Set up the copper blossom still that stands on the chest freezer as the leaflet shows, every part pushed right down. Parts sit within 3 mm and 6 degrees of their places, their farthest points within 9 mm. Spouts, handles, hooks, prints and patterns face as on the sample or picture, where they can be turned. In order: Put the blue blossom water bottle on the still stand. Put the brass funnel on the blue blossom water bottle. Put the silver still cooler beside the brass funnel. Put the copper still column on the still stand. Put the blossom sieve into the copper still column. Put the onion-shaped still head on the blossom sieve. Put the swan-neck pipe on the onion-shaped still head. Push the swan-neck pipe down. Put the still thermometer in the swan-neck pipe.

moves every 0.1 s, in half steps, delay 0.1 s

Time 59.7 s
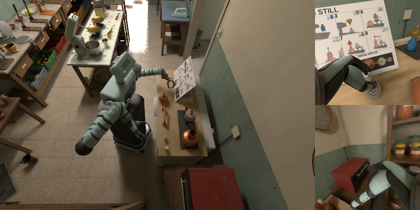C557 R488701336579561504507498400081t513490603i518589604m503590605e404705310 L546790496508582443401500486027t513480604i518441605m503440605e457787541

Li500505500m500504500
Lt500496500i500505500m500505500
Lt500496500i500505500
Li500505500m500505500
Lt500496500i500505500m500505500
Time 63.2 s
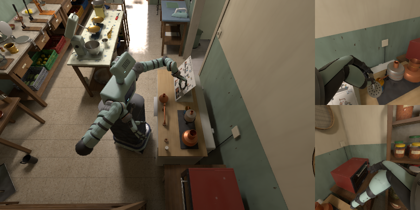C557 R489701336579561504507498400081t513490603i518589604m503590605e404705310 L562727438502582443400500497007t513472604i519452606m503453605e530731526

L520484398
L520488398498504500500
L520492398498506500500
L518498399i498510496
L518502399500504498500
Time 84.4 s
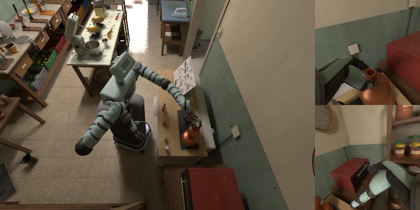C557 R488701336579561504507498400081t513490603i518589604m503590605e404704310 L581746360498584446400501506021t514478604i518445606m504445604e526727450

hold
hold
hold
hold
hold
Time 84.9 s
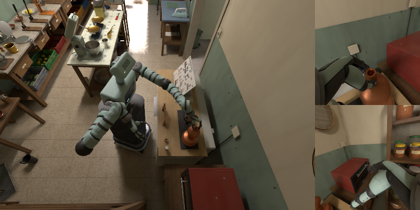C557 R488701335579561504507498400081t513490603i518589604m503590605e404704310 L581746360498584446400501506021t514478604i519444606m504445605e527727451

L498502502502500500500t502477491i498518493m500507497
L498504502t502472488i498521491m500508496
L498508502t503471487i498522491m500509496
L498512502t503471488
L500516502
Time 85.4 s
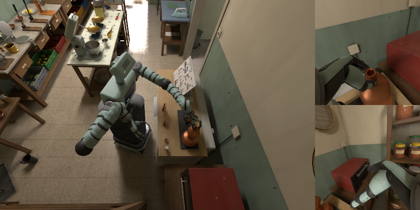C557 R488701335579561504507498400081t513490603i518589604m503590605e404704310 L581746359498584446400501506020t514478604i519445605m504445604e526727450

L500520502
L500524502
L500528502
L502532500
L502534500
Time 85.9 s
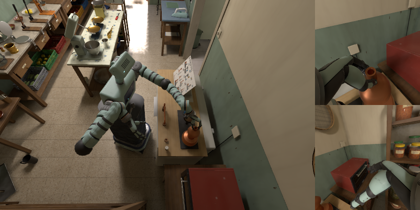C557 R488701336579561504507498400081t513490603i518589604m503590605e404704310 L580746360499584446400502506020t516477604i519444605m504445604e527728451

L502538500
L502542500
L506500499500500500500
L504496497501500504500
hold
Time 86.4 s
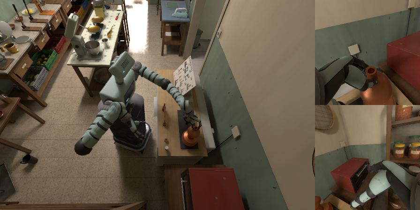C557 R488701336579561504507498400081t513490603i518589604m503590605e404705310 L581747360500584446400504506020t517478604i519444606m504446603e527728451

R499496504
hold
hold
L496502501502500502500t502472489i498521492m500507498
Lt501486496i499510497m500504499
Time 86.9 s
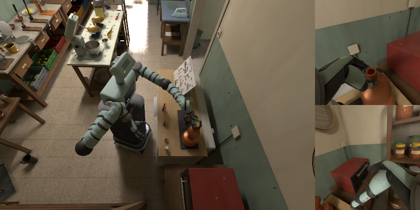C557 R488701335579561504507498400081t513490603i518589604m503590605e404704310 L581746360498584446400502506020t516478604i518444605m504446603e527728451

L498502500t501500500i501500500m501500500
Lt500501500i501499500m500499500
L498500500t500501500i500498500m500498500
L498498500t500501500i500498500m500497501
L498496502t500503500i500497500m500495501
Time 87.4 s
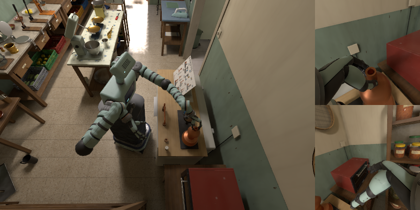C557 R488701335579561504507498400081t513490603i518589604m503590605e404704310 L581746359498585447400501506024t516480604i519442606m503446603e526727450

L499486506t499509500i500492500m500487502
L499476510t498508500m500487502
L498458516t498505500m500493501
L495448525500500502500t498502500
L479460541505500505500i499499500
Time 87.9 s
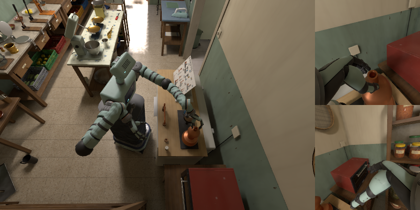C557 R489701335579561504507498400081t513490603i518589604m503590605e404704310 L581742361498585447400501506042t514488604i518434606m503432605e527725451

L459478558511500509500t499500500
L447500568516502512500
L441516573518502516500e521522552
L439524573521502517500e519516548
L439528571523502519500
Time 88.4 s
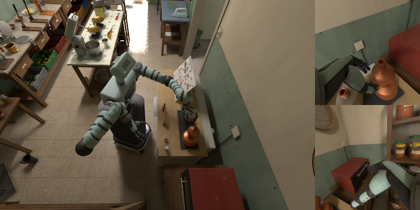C557 R488701335579561504507498400081t513490603i518589604m503590605e404704310 L570738376490589455401492506043t513488604i517433606m503433605e533729463

L439532569523504519500
L438534567523504521500
L440538567525502521500
L440540565525502521500
L440542565523504521500
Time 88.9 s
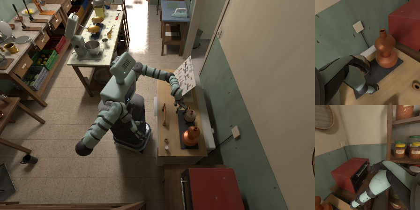C557 R488701335579561504507498400081t513490603i518589604m503590605e404705310 L553748394474593474404474505043t513488604i517433606m503433605e536731476

L442546562523504521500
L446554560523502521500
L447560556521502521500e502512528
L452566547519502520500e499526520
L461566538516502516500e498532512
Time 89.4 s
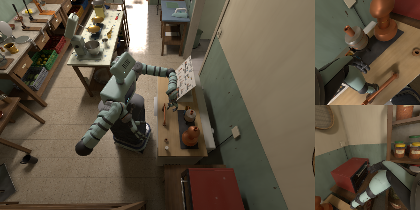C557 R488701335579561504507498400081t513490603i518589604m503590605e404705310 L537762410457590493410456500043t513488604i517433606m503433605e538730486

L475554524512500511500e497530505
L487536510507500507500
L493516505
hold
L498498502
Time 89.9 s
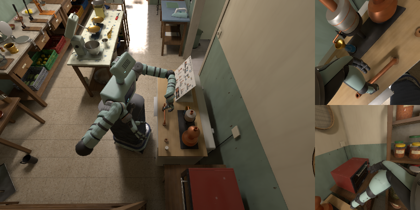C557 R489701335579561504507498400081t513490603i518589604m503590605e404705310 L531775416449586502414449496043t513488604i517433606m503433605e537736488

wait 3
L500498502
hold
L500498502
hold
hold
L497508505t500497500i500503499m500503500
L495522505t500495500i500505499m500505500
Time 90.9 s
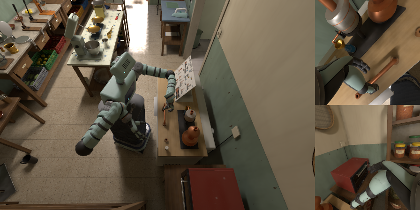C557 R488701335579561504507498400081t513490603i518589604m503590605e404705310 L531775416449586502414449496043t513488604i517433606m503433605e537737488

L491536505i500505500
L489544506500502498500t500496500i500504500m500505500e488544502
L488540504t500499500i501500500m500500501
L490532503t500492499i500505499m500503500
L492520503t500499500i500502500m500501500
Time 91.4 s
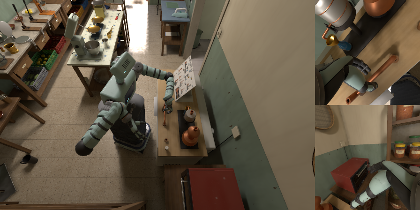C557 R489701335579561504507498400081t513490603i518589604m503590605e404704310 L529785416449586502414449497032t513483604i518439605m503439605e535745489

L494510503t500495499i500503500m500503499
L498504502t501487497i500508498m500506498
Lt500501500i500499500m500501500
Lm500499501
Lm500497501
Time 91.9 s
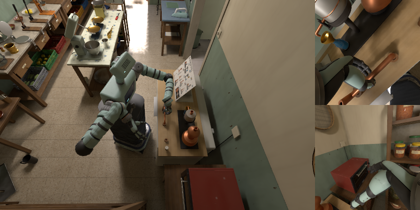C557 R489701335579561504507498400081t513490603i518589604m503590605e404704310 L528789416449586502414449497017t514473603i518445604m503444604e534748489

hold
Le508476503
Le517448504
Le516434502
Le512434498
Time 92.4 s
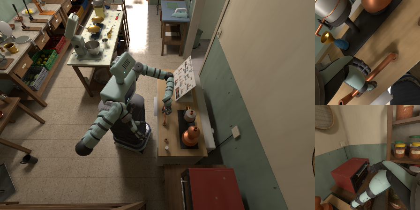C557 R488701335579561504507498400081t513490603i518589604m503590605e404705310 L528789416449586502414449497028t513481604i518440605m503441605e536742489

Le508448499
hold
hold
hold
Lt500497500i500503500m500504500
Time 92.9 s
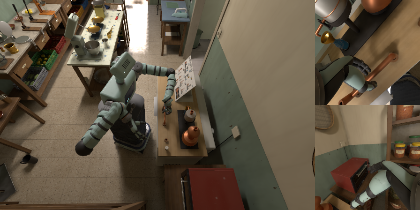C557 R489701335579561504507498400081t513490603i518589604m503590605e404705310 L528788416449586502414449497028t513481604i518440605m503441605e538732489

Lt500496500i500504500m500505500
Lm500505500
Lt500497500i500504500m500505500
Lt500497500i500504500m500505500
Lm500505500
Lt500497501i500504501m500505500
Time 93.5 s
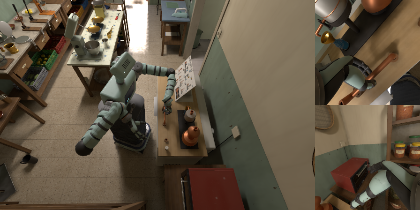C557 R488701335579561504507498400081t513490603i518589604m503590605e404705310 L528788416449586502414449497018t513477604i518446605m503447605e538732489

Lt499497501i500504501m500505500
Lt499499500i500505500m500501500
Lt500501499i500507499
Lt500501499i500507499
Lt500494499i500503499m500503499
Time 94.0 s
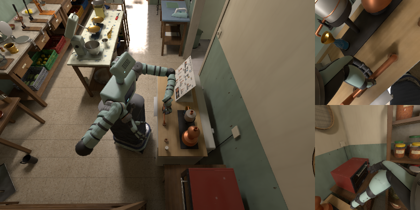C557 R488701335579561504507498400081t513490603i518589604m503590605e404705310 L528788416449586502414449497012t513476605i518451606m503451606e538732489

Lt502480494i499508496m500507497
Lt503469487i499515492m500510495
Lt504467484i499519490m501511494
Lt504469485
L499496504t503474488i499516492m501509495
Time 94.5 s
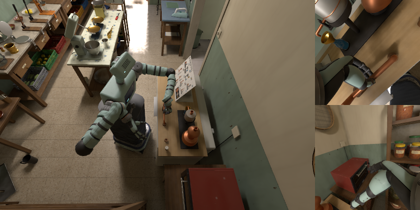C557 R488701335579561504507498400081t513490603i518589604m503590605e404705310 L528788416449586502414449497007t513472604i518454605m503453605e538732489

L499490504t503479492i500513494m500508496
L499484504t502487495i500504498m499503499
L498468502t502492498i500503500
L499450504500504500500t502492498i500504499
L499432510500514500500t500502503i501498502m500499503
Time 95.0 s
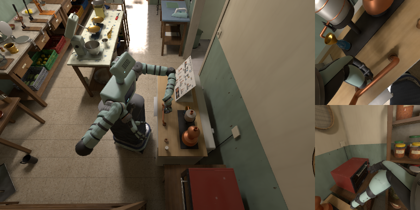C557 R489701335579561504507498400081t513490603i518589604m503590605e404705310 L528784416449586502414449497000t512465602i517458603m504458603e538728489

L499446510500514500500t501500502i500501501m500500502
L499478508t501499502i500501501m500501502
Lt501496499i500502499m500501500
L500498502t502483493i499511495m500506497
Lt503478489i498514493m501507496
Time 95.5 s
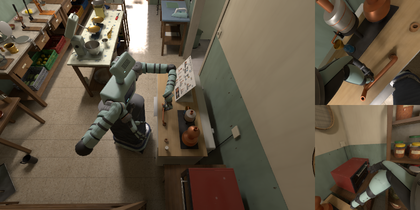C557 R488701335579561504507498400081t513490603i518589604m503590605e404705310 L528775418449586506414449503000t512466605i518457605m503458605e539721491

L496494503499500496500t502488494i499506497m500500498
L496490503499500490500t501508500i500490501m500490501
L494486501500500484500t500523502i500481502m499479503
L490488497499498478500t500524502i501483501m500483502
L487496494499498476500t500518501i500485500m500487500
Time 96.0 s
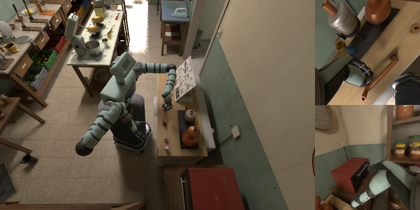C557 R488701335579561504507498400081t513490603i518589604m503590605e404705310 L528773418456589506411455503004t512468603i519451605m503451605e538719490

L487504494499498478500m500493499
L492506497500500482500t501502500i498496499m500496499
L494506501500500488500
hold
hold
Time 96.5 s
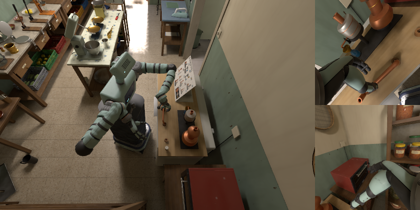C557 R488701335579561504507498400081t513490603i518589604m503590605e404705310 L526775416473596505404473502036t513485604i518437605m503437605e538716485

hold
L498510502498500498500t500498500i500501500m500501500
L496524503t500490499i500504500m500503500
L495538505500500498500t500497500i500501500m500502500
L495546505499500496500t500494499i500503500m500502500e502544498
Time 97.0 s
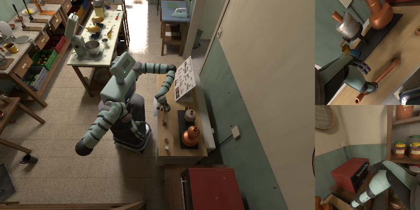C557 R488701335579561504507498400081t513490603i518589604m503590605e404705310 L526778416474596504404474502033t513483605i517438605m503437605e538718485

L494544503497500496500t501485496i500510498m500506498
L494534503497500496500t500499500i500501500m500501500
L494522503t500505501
L496512503m500498501
L498504502
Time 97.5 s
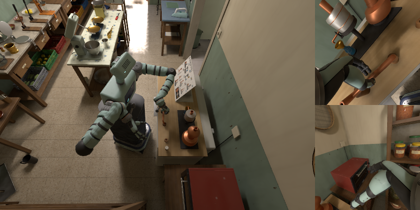C557 R489701335579561504507498400081t513490603i518589604m503590605e404705310 L525788416476597504403476502021t513475604i517442605m503441605e538726484

hold
hold
hold
L499494504t500494500i500504500m500505500
L497494506
L497494505t500494500m500505500
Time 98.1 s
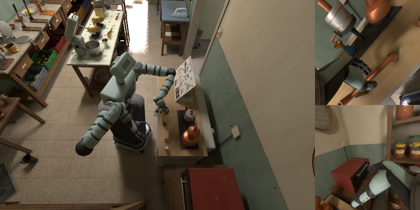C557 R489701335579561504507498400081t513490603i518589604m503590605e404705310 L525789416476597504403476502025t513479605i517442605m503442605e538727484

Lt500495500i500504500m500505500
Lt500496500i500504500m500505500
Lt500496500m500505500
L498492502t500495500i500504500m501500500
L498482502t499500500i500504501m500499500
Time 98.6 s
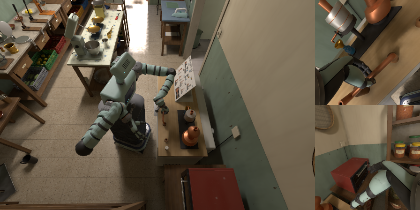C557 R489701335579561504507498400081t513490603i518589604m503590605e404705310 L524789416476597504403476502013t513473605i517447605m503448606e538726484

L498468502t500499499i500501500m500502499
L499454504t501490496i500505498m500506498
L499438504t501490497i500505498
L498422502t501490497m500505498e497446505
L498410502t499502502i500502501m500503501e495442507
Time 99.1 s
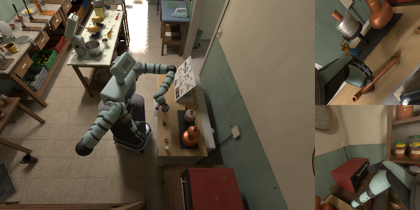C557 R488701335579561504507498400081t513490603i518589604m503590605e404705310 L524777417477597503403477503000t514464602i517452604m504452604e538718485

L498404502t499503502
L498406502i500502501m500502501
L498410502t500498501i500504500m500504500
L499432504i500505500m500504500
L498456502t500497499i500504499m500501500
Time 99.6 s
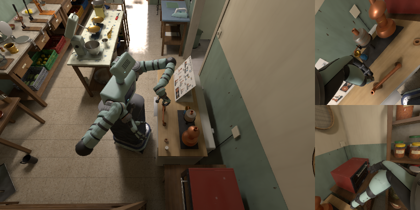C557 R488701335579561504507498400081t513490603i518589604m503590605e404705310 L524752417477597503403477503000t513466604i517455606m503456605e535700487

L500478502t502484493i499512495m500506497
Lt502479490i499515493m501507496
Lt501488496i500509497m500504499
Lt501498500i501503500m500500501
Lt501499499i501503499
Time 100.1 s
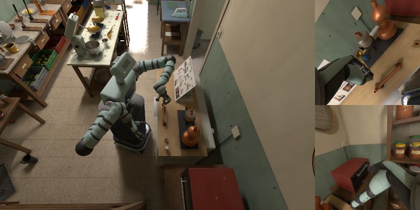C557 R489701335579561504507498400081t513490603i518589604m503590605e404705310 L524749416476597504403476502000t512462604i518457606m504459605e534696487

L498504502t500504500i500498500m500496500e503512495
L500514502t500512500i500489501m500489501e508522499
L500530502t500517500i500484500m500484501
L502542502m500488500
L502548502500500502500i500491499m500491499
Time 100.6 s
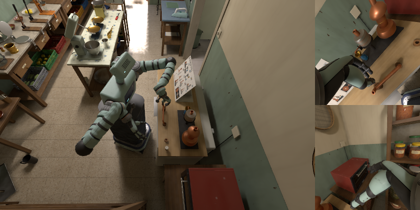C557 R488701335579561504507498400081t513490603i518589604m503590605e404705310 L525754416477597504403476502016t512475604i518446606m503447606e535699487

L502550502t500504500i499496499
L502550502500500502500m500497500
L502550502e507546495
L502552502500500502500e508550497
L502552502e506548497
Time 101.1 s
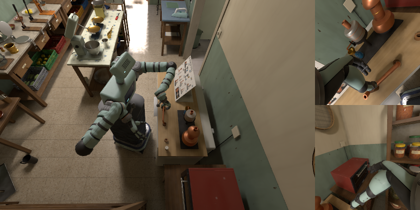C557 R488701335579561504507498400081t513490603i518589604m503590605e404704310 L526769416474597504403474502029t512481604i517440605m503441605e537710485

L500548502e504542497
L498542502e502538498
L495538505500498500500
L493536505
L494534503
